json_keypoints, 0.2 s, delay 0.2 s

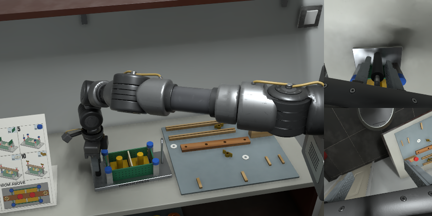R 382 -61 450, 0 0 -100, 0 100 0, 110. L 339 771 66, 0 0 -100, 100 0 0, 31. Base. Camera -712 527 1066, 81 2 -59, 1 -100 -1
{"right": {"points": [382.0, -61.1, 570.3, 381.9, -126.1, 450.3, 381.8, 3.9, 450.3]}, "left": {"points": [338.8, 771.0, 186.2, 364.1, 770.9, 66.2, 313.5, 771.1, 66.2]}, "base": [0.0, 0.0, 0.000]}

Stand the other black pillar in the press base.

{"right": {"points": [381.6, -62.0, 570.4, 381.5, -126.9, 450.4, 381.4, 3.1, 450.5]}, "left": {"points": [337.7, 765.4, 243.0, 363.0, 765.2, 123.0, 312.4, 765.4, 122.9]}}
